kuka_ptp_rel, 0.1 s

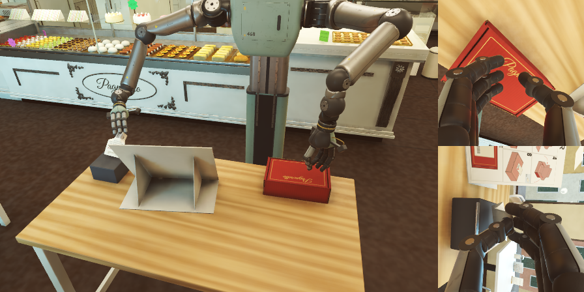R joints 41 76 -108 65 56 31 95, 525 -547 956, 84 47 -26, 23 13 97, 0, tips 0 -6 143, 23 1 145, 0 7 147, -23 1 145. L joints 98 44 -123 93 -54 4 -89, 571 266 955, 10 -11 -99, 66 -73 14, 20, tips 0 20 145, 23 -18 147, 0 -18 147, -23 -18 147. Torso joints 856. Base. Camera 1524 201 1642, -80 -24 -55, -27 96 -3

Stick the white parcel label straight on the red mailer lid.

R: PTP_REL {A1 1.07, A2 1.33, A3 -0.22, A4 5.78, A5 -2.70, A6 -2.47, A7 -4.21}
R: SET_middle({middle_x 0.0, middle_y -1.4, middle_z -0.7})
L: GRIP(20.2)
